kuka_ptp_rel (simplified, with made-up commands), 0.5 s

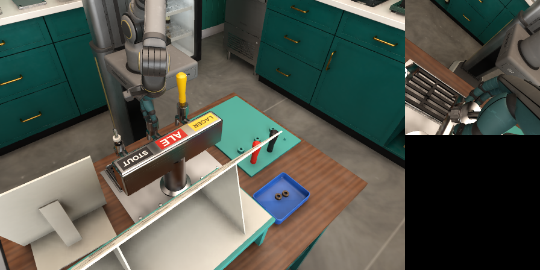R joints -2 31 -34 91 10 81 158, 416 -183 203, 30 -7 -95, -93 19 -31, 32, tips 13 16 104, 20 60 105, 6 61 105. Torso joints 553. Base. Camera 968 -458 747, -54 46 -71, 63 77 2

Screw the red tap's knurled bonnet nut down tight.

PTP_REL {A1 -0.09, A2 -0.20, A3 0.14, A4 0.34, A5 -0.74, A6 -0.28, A7 -1.28}
GRIP(26.8)
SET_thumb({thumb_x -2.4, thumb_y -15.1, thumb_z 4.2})
SET_index({index_x 0.5, index_y 7.8, index_z 1.6})
SET_middle({middle_x 0.0, middle_y 8.0, middle_z 2.7})
